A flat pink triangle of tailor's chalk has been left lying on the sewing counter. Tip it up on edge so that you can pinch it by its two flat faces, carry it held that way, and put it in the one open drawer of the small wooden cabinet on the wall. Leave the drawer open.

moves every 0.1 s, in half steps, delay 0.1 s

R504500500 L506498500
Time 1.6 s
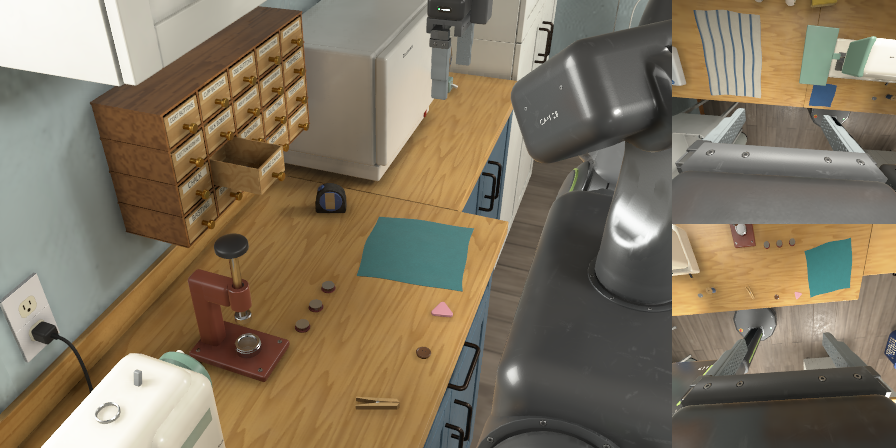C536 R539603473500600500540500591110e612553461 L402604255500600500541500591110e469572277

R503500499
R498504499497502503500 L504500502
R489512495492508508500 L504500502
R479520493487512510500
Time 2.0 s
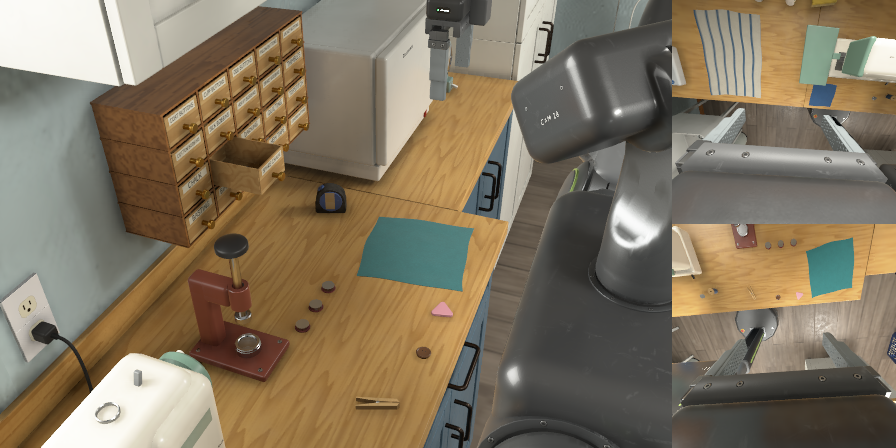C536 R538604473499600498542502591110e612553462 L402604254500600500541500591110e468572277

R471528490482516512500
R463534485476522516500
R456536480471528518500
R450538475464536520500
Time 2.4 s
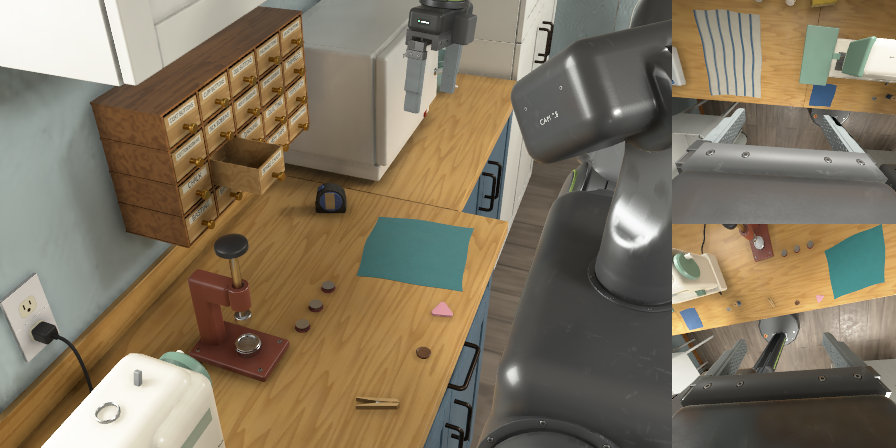C536 R530611470487598484554520582110e610557468 L402604255500600500541500591110e468572277

R442538472457542519500
R439534470449548518500
R437530470440554514500
R434524471433560511500
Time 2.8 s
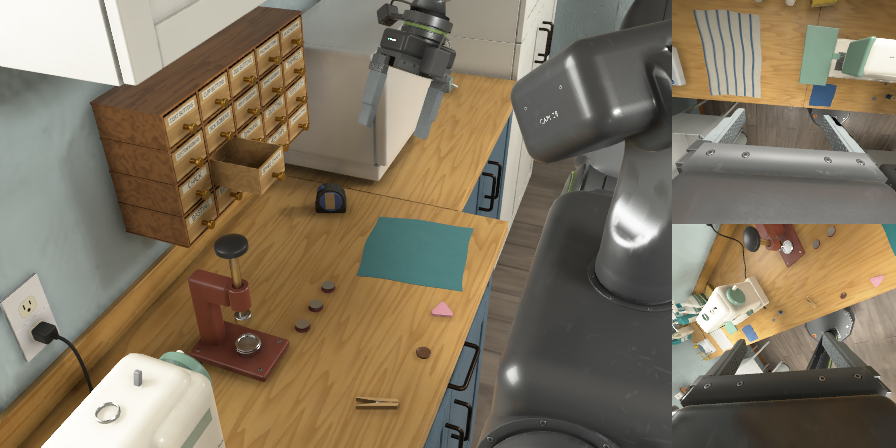C536 R516619463465584460572552547110e609567478 L402604255500600500541500591110e468572277

R434520477424566506500
R437516489416572500500
R441514502407574494500
R447514517400576491500e507598535
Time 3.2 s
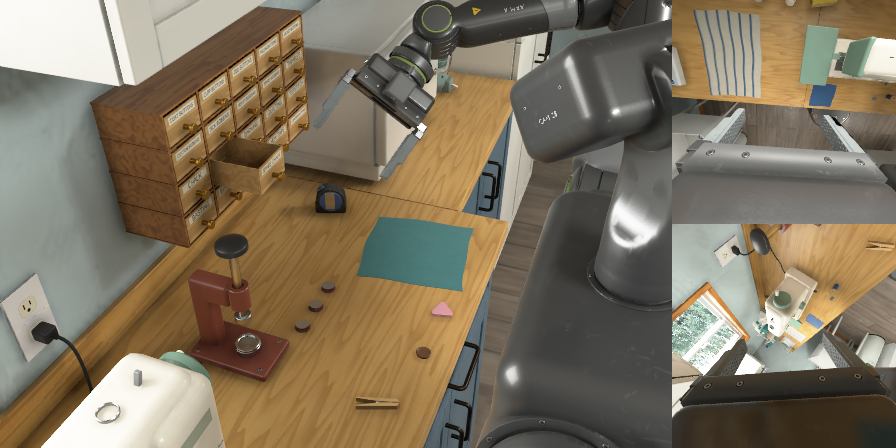C536 R501624460437553443575559471110e608583489 L402604255500600500541500591110e468572277

R456520534394576484500e515612532
R467530549388576482500e517612522
R479546563384576478500 Le497502503
R493564570380574477500
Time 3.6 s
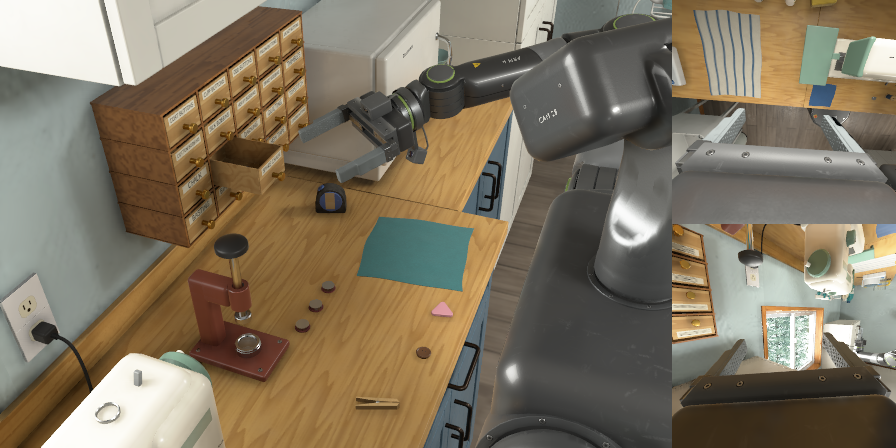C536 R490630468411520459541495409110e611605496 L402604255500600500541500591110e469572277

R508582575377574478500
R523596575382572477500 Le499498502
R539608572391572477500
R552616569401572477500
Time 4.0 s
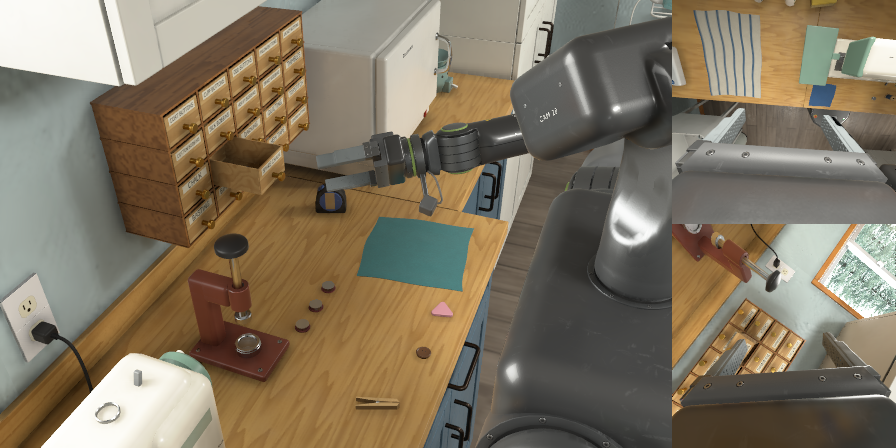C536 R492650485401517500486418445110e618630494 L402604255500600500541500591110e469571277

R564622559410572476500
R576624546417570477500
R587620531423570477500
R589612519429570479500
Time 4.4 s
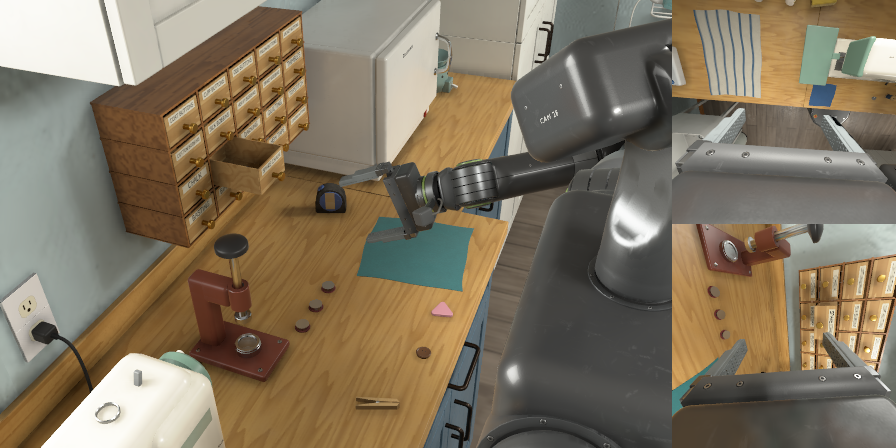C536 R506678497416544531462411524110e624644488 L402604255500600500541500591110e469572277

R586598512436568482500
R582584506446564484500
R577572501454560485500
R571562495462554487500
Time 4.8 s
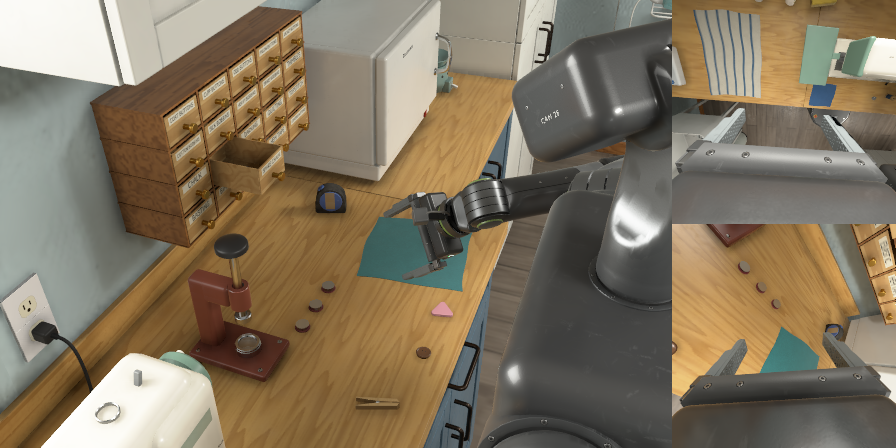C536 R527701499446573541483442580110e629653481 L403604255500600500541500591110e468572277

R565552490468548489500
R557542489474542489500
R548532487480534490500
R539524488484528491500
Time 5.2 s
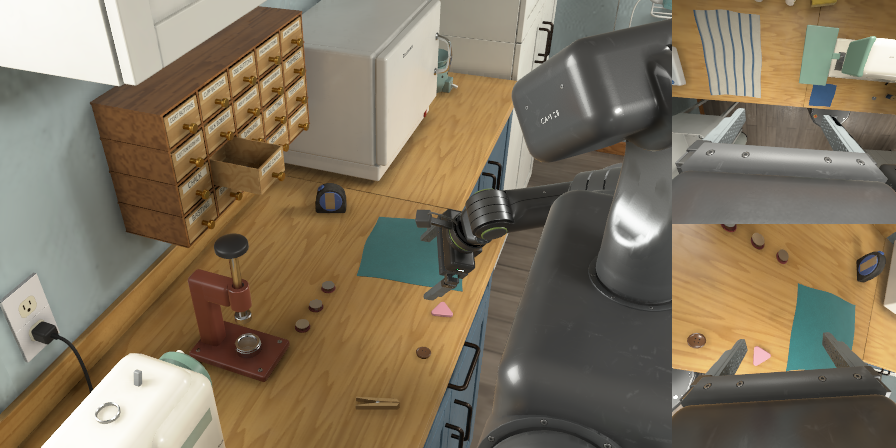C536 R538710497463584540505459591110e631656478 L403604255500600500541500591110e468572277

R528516490489520495500
R518510494493512497500
hold
hold
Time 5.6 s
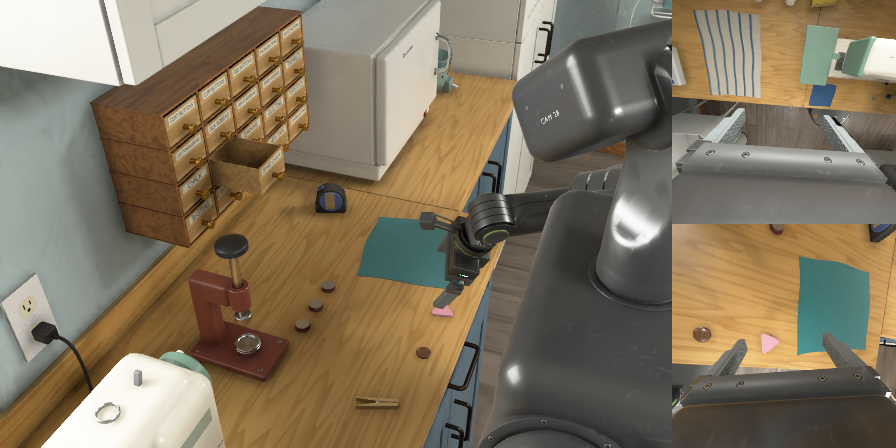C536 R543713495472588537516466593110e632658476 L403604255500600500541500591110e468572277

hold
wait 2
R504498500
hold
hold
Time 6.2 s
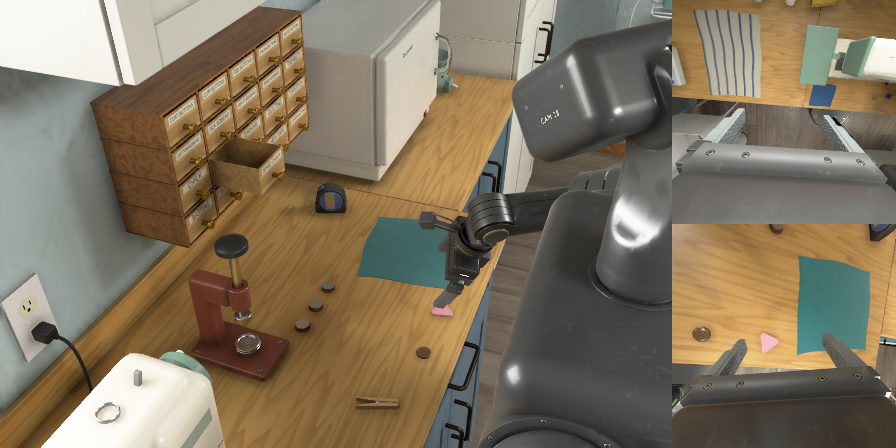C536 R543713495472588537516466593110e632657476 L402604255500600500541500591110e468572277

R504528500500500500460
R506556500500500500460
R506554500500500500460
R504536500
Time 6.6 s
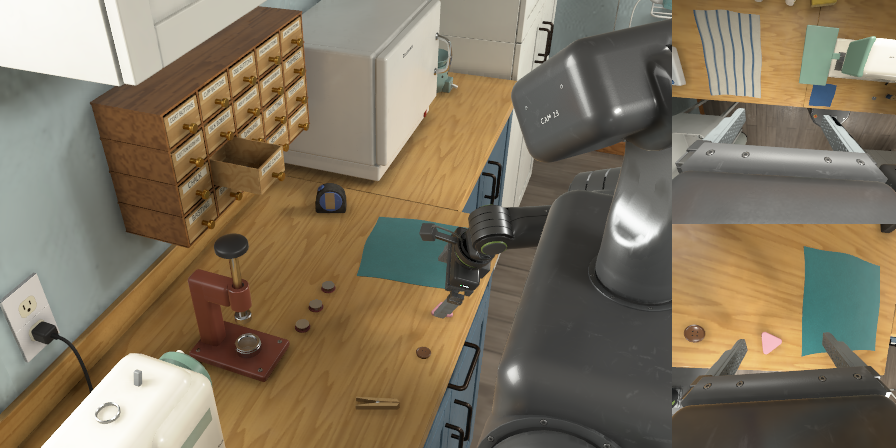C536 R544721495472588537516466593103e632665471 L402604255500600500541500591110e468572277

R503518499500500500460
R503506499500500500462
hold
hold
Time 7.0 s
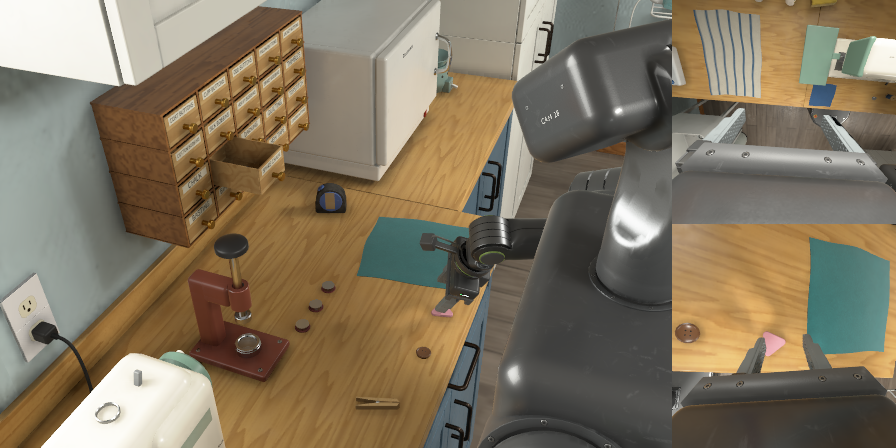C536 R544725495472589537516466593044e632670466 L402604255500600500541500591110e468572277

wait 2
R501502498
R501508498
R503508499
R502508501
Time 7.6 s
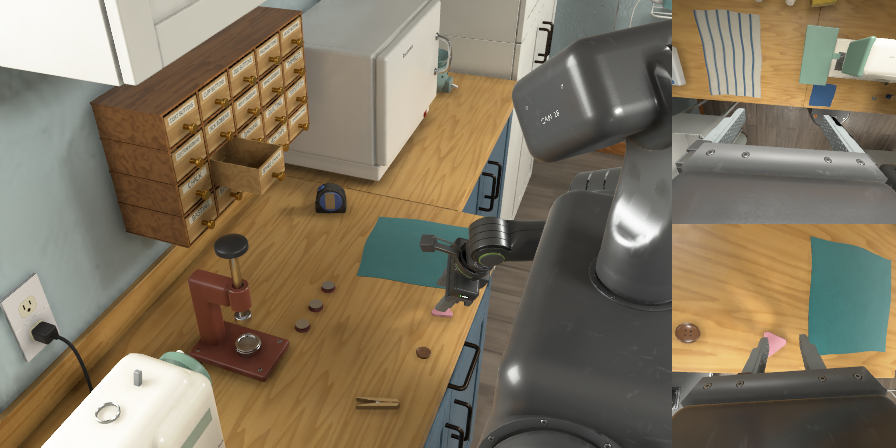C536 R544726495472589537516466593044e632672465 L403604255500600500541500591110e468572277

R502508501500502500500
R503506499
R503506499
R503506499
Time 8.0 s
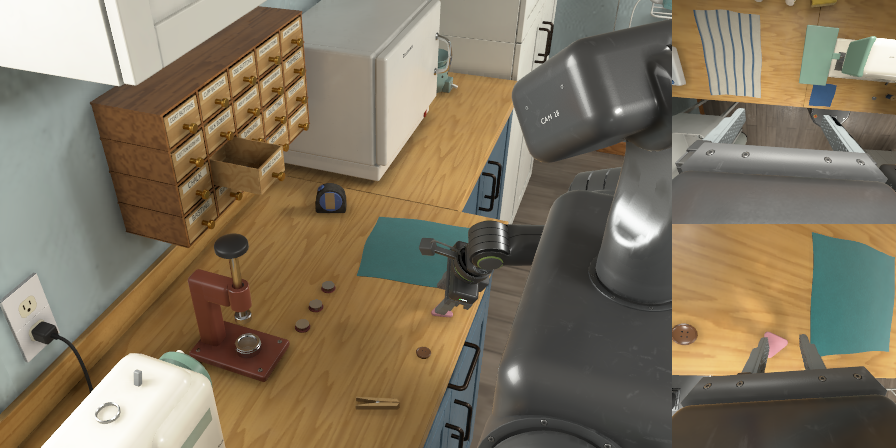C536 R544727495473589538517466593044e632674463 L402604255500600500541500591110e468572277

R502506501
R502506501
R502510501
R502500501
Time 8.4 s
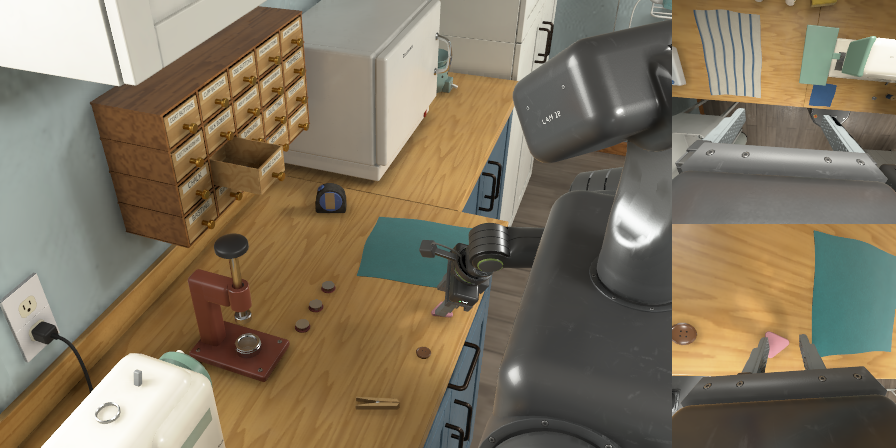C536 R544728495472588538517466593043e631674463 L403604254500600500541500591110e468572277

hold
hold
hold
hold
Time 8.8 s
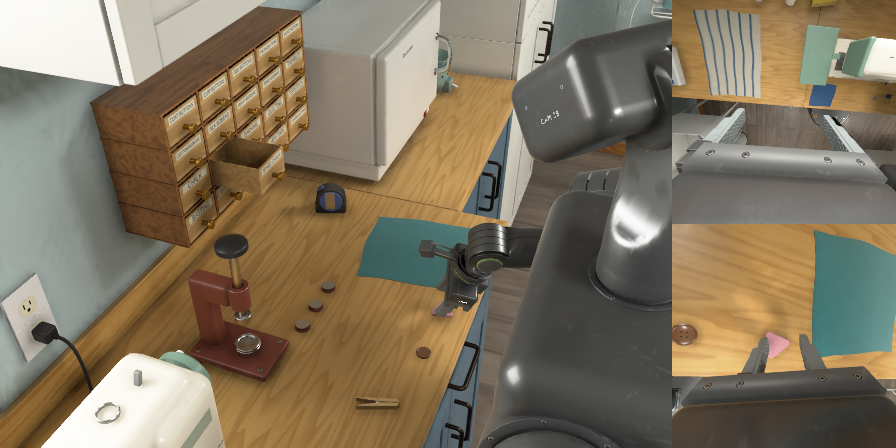C536 R544728495473589537517466593044e631674463 L402604255500600500541500591110e468572277

hold
R502502501
R502504501
R503506499
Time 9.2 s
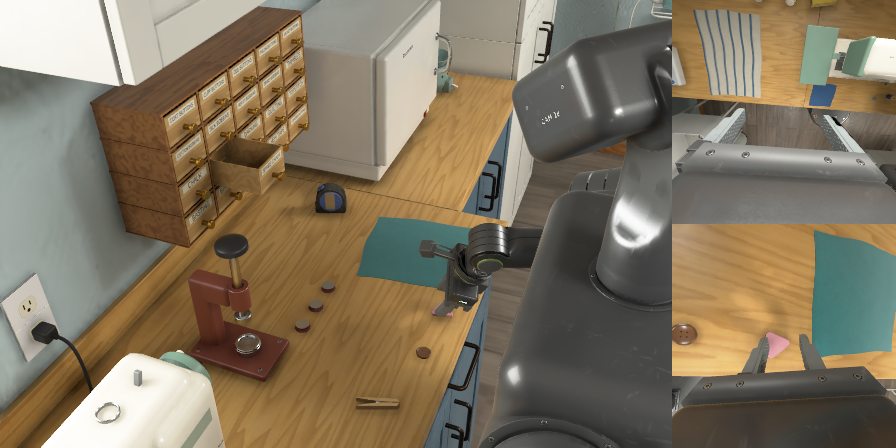C536 R544728495472589538517466593043e631675462 L403604255500600500541500591110e468572277

R502508496
R502510496495500502500
R501512498488500502500
R503512499484500502500
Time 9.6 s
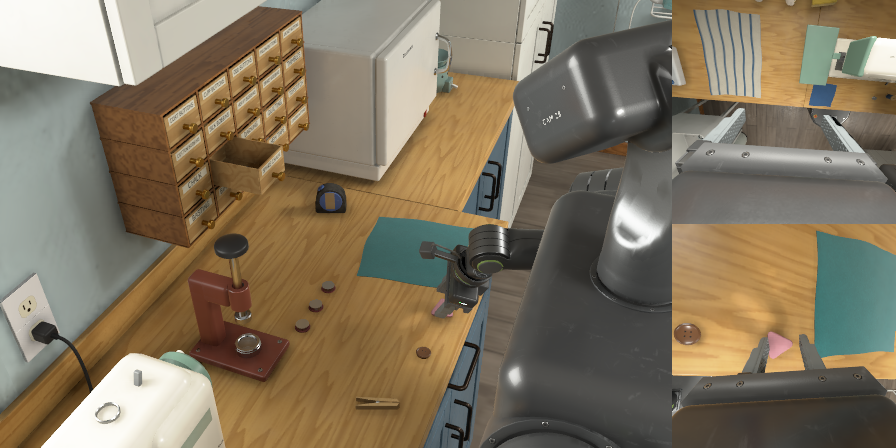C536 R544729493471589535517469593043e631674463 L403604254500600500541500591110e468572277

R502514501479500504500
R502512501474500505500
R502508496474500505500
R502508494474500505500
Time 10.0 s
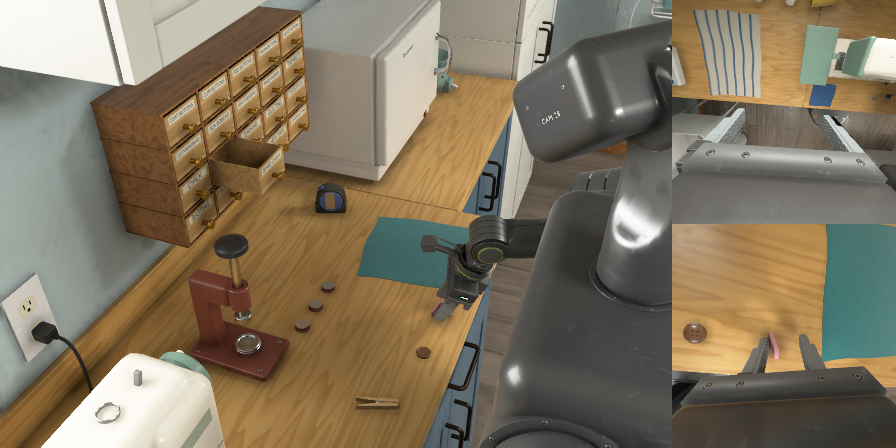C536 R544731493469593522517483597043e632669468 L403604255500600500541500591110e468572277

R502508494474500505500
R502504494484500502500
hold
hold
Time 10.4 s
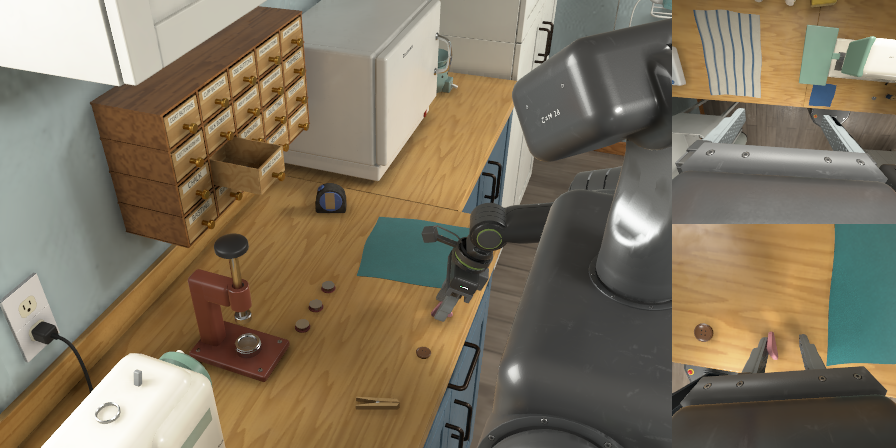C536 R544732493466594506518500598043e631664472 L403604255500600500541500591110e468572277

hold
R500498494500500500460
R500498489500500500460
R499498487499500502460
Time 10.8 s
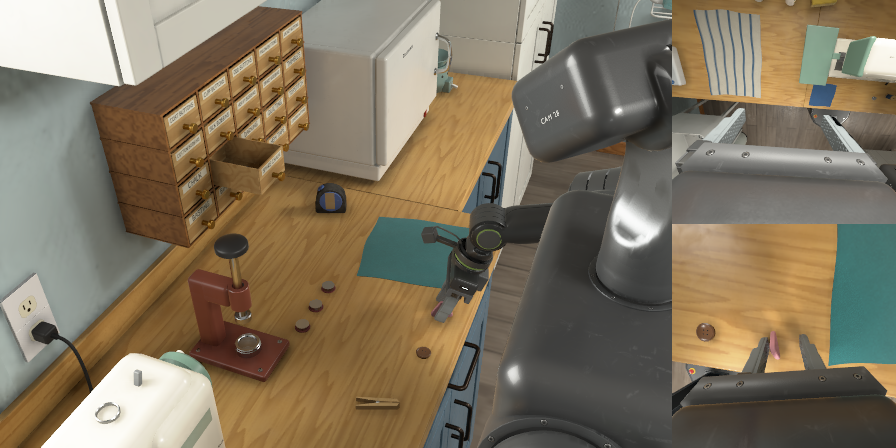C536 R544732492467594506518500598044e631664472 L403604255500600500541500591110e468572277

R500498485
R500498489500500500460
R501498492
hold
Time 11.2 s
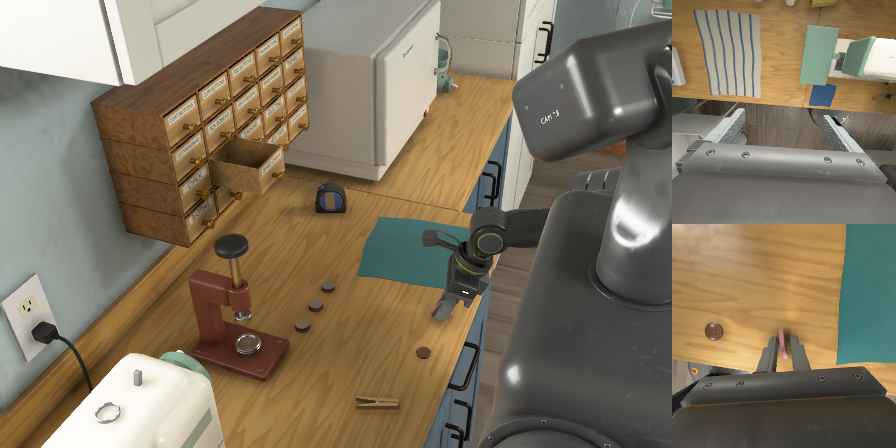C536 R543732489466594506518500598011e632665471 L403604255500600500541500591110e468572277

hold
hold
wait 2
R500486500
R497472501
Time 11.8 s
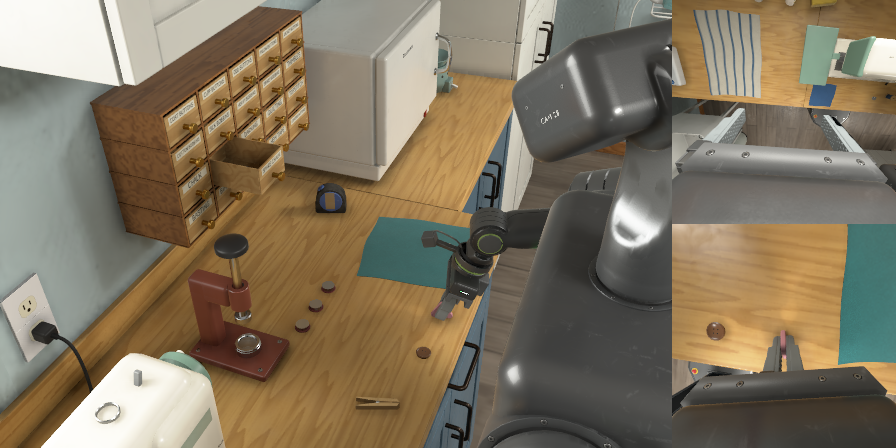C536 R543732489466594506518500598006e632666470 L403604255500600500541500591110e468572277

R490456504
R480440507
R467426512501502503500
R455418514502502505500
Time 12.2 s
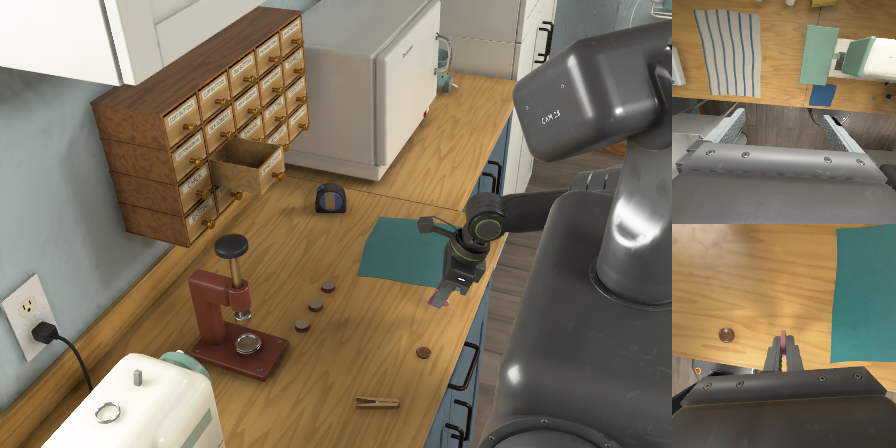C536 R540723490467594506518500598006e630657478 L403604255500600500541500591110e468572277

R451416514502504505500
R449416518501504507500
R447418517501504507500
R446418517501504507500
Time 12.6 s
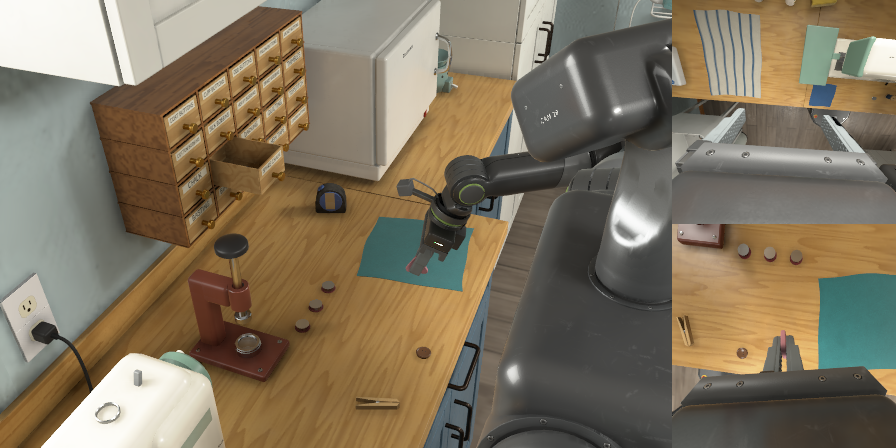C536 R529704494463593508521499598006e622645488 L402604255500600500541500591110e468572277

R446420517502504505500
R445420518502504505500
R445420518501504507500
R445422518501504507500
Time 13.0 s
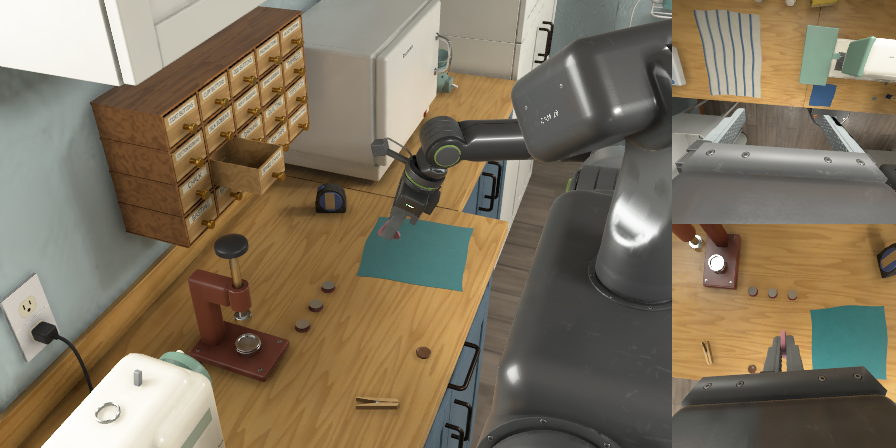C536 R516686498460591511524499597006e612641494 L402604255500600500541500591110e469572277

R443422518501504507500
R440422519501504507500
R440422519503504508500
R440424519503506508500
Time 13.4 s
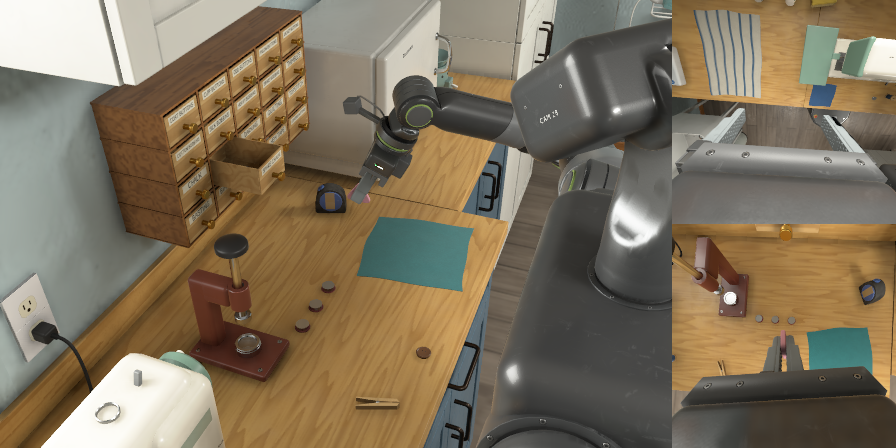C536 R503669502456589513527500596006e596646498 L402604255500600500541500591110e469572277

R438426520503508508500
R433428520503506508500
R430436523504506510500
R424446527505510513500
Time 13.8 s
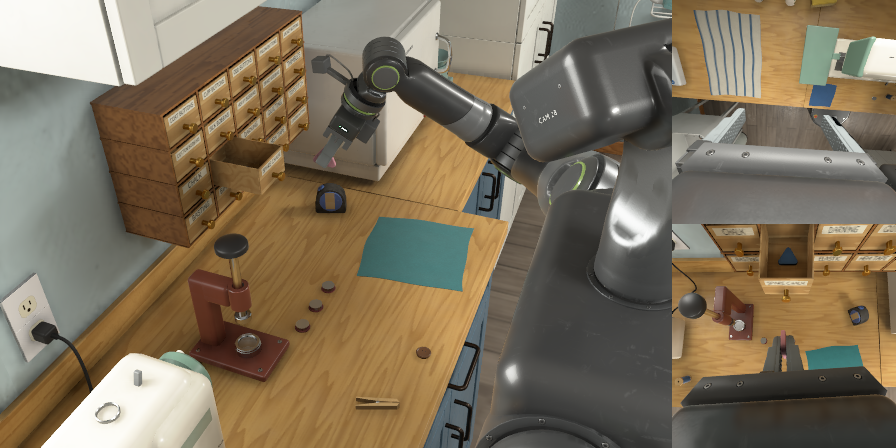C536 R488652507451586516531500595006e574649499 L402604255500600500541500591110e469572277

R417462533505510513500
R416480535505510513500
R426498532505510513500
R441508528504508510500
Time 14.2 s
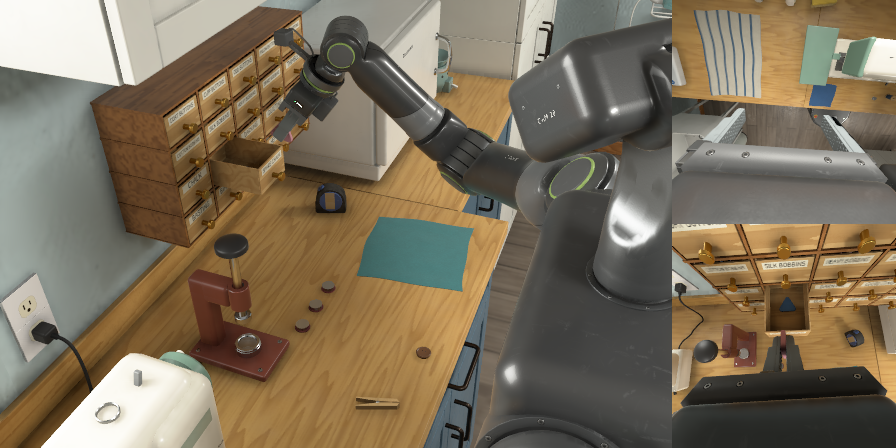C536 R470644514445581522538500593006e552651494 L402604255500600500541500591110e469572277

R462510519
R479508513
R494506508
R501502503
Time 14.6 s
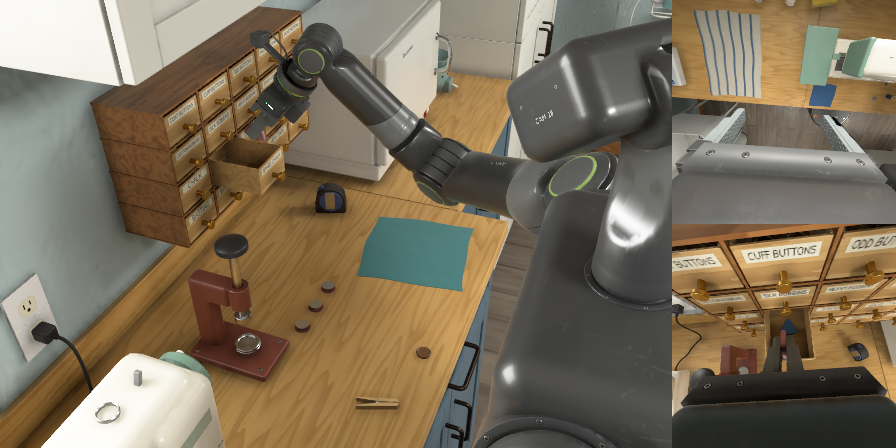C536 R460646518443578525541500591006e544652490 L402604254500600500541500591110e469571276

hold
hold
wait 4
R506498502
hold
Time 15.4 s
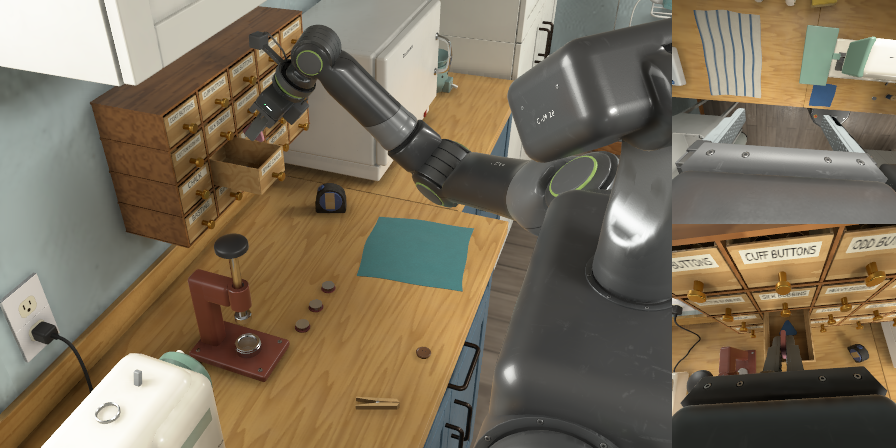C536 R459646518443578526541500591006e543652490 L402604254500600500541500591110e469572276

hold
R503500499
R501504503499500497500
R498510506497500492500
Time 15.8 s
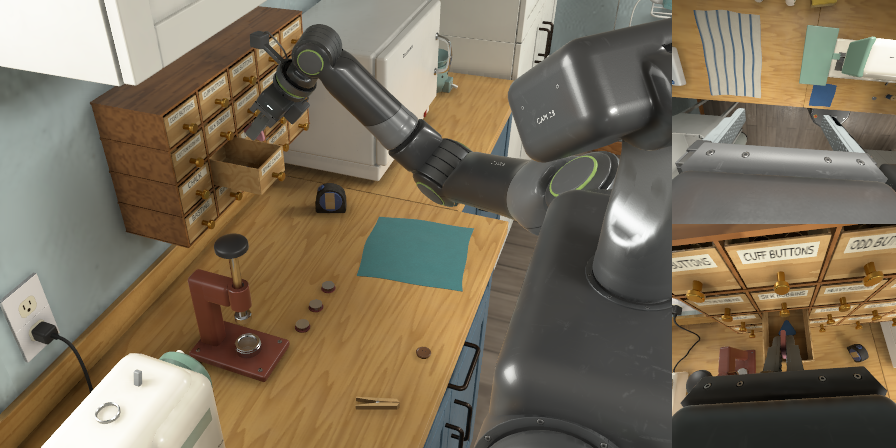C536 R460646519443578526541500591006e544652490 L402604255500600500541500591110e469572276

R494520508493500484500
R495538511489500474500
R499552508486500471500
R503560503488500471500
